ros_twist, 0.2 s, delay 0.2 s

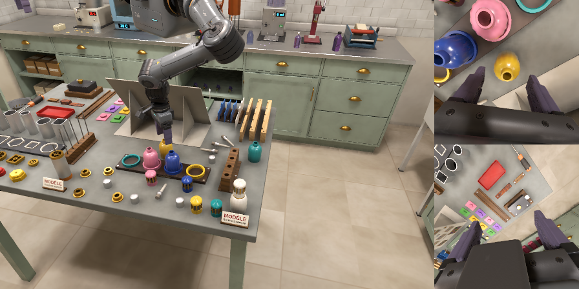R 425 -459 493, 0 0 -100, 0 -100 0, 94. L 264 303 102, 0 0 -100, -22 -98 0, 72. Base. Camera 768 1131 751, -56 -58 -59, -72 69 0

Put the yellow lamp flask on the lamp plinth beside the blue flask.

right_twist: {linear: {x: 0.000, y: 0.000, z: 0.000}, angular: {x: 0.00, y: 0.00, z: 0.00}}
right_gripper: {position: 0.094}
left_twist: {linear: {x: -0.001, y: -0.001, z: -0.090}, angular: {x: 0.00, y: 0.00, z: 0.00}}
left_gripper: {position: 0.072}
cmd_vel: {linear: {x: 0.000, y: 0.000}, angular: {z: 0.00}}
